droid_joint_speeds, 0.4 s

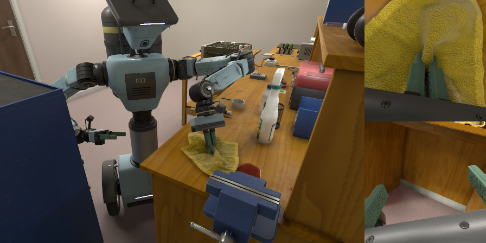R joints -49 50 -6 135 -37 37 -146, 181 -131 669, 33 94 4, 85 -32 42, 110. L joints 110 41 -111 107 70 -68 -104, 544 194 778, 54 5 -84, 8 -100 -1, 4. Torso joints 29. Camera 1091 -72 1209, -85 24 -47, 27 96 1

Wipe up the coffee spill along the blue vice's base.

[0.00, 0.00, 0.00, 0.00, 0.00, 0.00, 0.00, 0.00, -0.10, -0.07, -0.02, -0.43, -0.18, 0.08, -0.01, 1.00, 0.000]
